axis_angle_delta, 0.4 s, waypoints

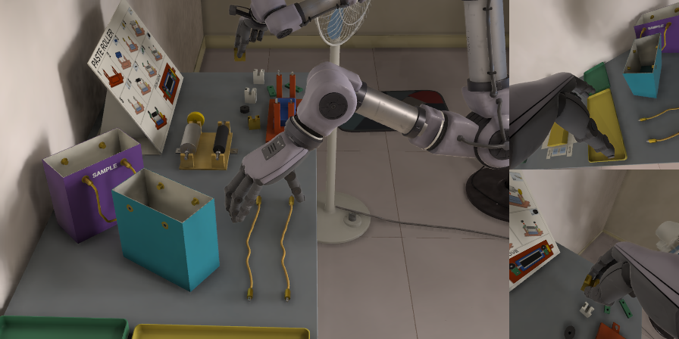R 294 -534 160, 30 -4 -95, -11 -99 1, 14, tips 16 32 124, 22 61 125, 5 61 125, -12 43 56, -28 40 51. L 400 320 287, 0 0 -100, -100 0 0, 96, tips 15 12 123, 26 -105 124, 5 -106 125, -16 -106 122, -40 -102 103. Base. Camera 591 1290 1041, -14 -81 -57, -98 20 -3

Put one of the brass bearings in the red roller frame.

right position: -11.3 7.2 -0.5; rotation: 0.05 -0.07 -1.00 9.9; gripper: 0.1; thumb: 0.2 1.3 -0.4; index: -0.1 -0.9 -0.3; middle: 0.0 -0.4 -0.3; ring: 0.0 0.0 0.0; little: 0.0 0.0 0.0
